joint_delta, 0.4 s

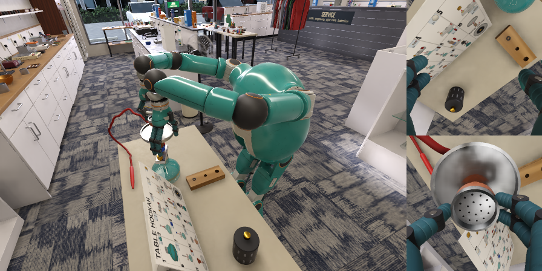R joints 109 48 -69 81 101 -100 -99, 526 -108 379, 1 0 -100, -92 39 -1, 50, tips 0 -34 145, 12 32 146, -12 33 146. L joints 113 49 -76 81 -75 96 -81, 522 104 380, 0 0 -100, -75 -67 0, 110, tips 0 64 145, 12 -63 147, -12 -63 147. Torso joints 463. Base. Camera 614 698 818, -30 -76 -58, -92 40 -4

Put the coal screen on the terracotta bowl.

R497500500501498502500502t500498500i500501500m500501500 L500499500499500500499501t500500500i500500500m500500500 B500500500
